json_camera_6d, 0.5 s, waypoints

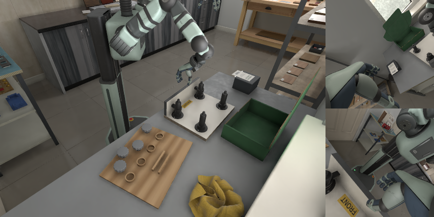R 108 -136 972, 2 80 59, -79 -35 50, 44, tips 13 11 104, 18 67 105, 3 68 105, -11 68 102. L 242 -544 1024, 0 76 65, -87 -33 38, 81, tips 13 10 103, 18 -89 104, 3 -89 105, -11 -90 102. Base. Camera 669, 0 -76 -65
{"right": {"position": [0.108, -0.136, 0.972], "rotation": [-0.607, 0.480, -0.633, -0.794, -0.348, 0.497], "gripper": 0.044, "thumb": [0.013, 0.011, 0.104], "index": [0.018, 0.067, 0.105], "middle": [0.003, 0.068, 0.105], "ring": [-0.011, 0.068, 0.102]}, "left": {"position": [0.242, -0.544, 1.024], "rotation": [-0.499, 0.564, -0.658, -0.867, -0.325, 0.378], "gripper": 0.081, "thumb": [0.013, 0.010, 0.103], "index": [0.018, -0.089, 0.104], "middle": [0.003, -0.089, 0.105], "ring": [-0.011, -0.090, 0.102]}, "base": [0.000, 0.000, 0.000]}

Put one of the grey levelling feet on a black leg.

{"right": {"position": [0.108, -0.136, 0.972], "rotation": [-0.608, 0.480, -0.633, -0.794, -0.351, 0.497], "gripper": 0.081, "thumb": [0.013, -0.010, 0.103], "index": [0.020, 0.089, 0.104], "middle": [0.005, 0.090, 0.105], "ring": [-0.008, 0.033, 0.059]}, "left": {"position": [0.242, -0.544, 1.024], "rotation": [-0.499, 0.564, -0.658, -0.867, -0.325, 0.378], "gripper": 0.081, "thumb": [0.013, 0.010, 0.103], "index": [0.018, -0.089, 0.104], "middle": [0.003, -0.089, 0.105], "ring": [-0.011, -0.090, 0.102]}, "base": [0.000, 0.000, 0.000]}
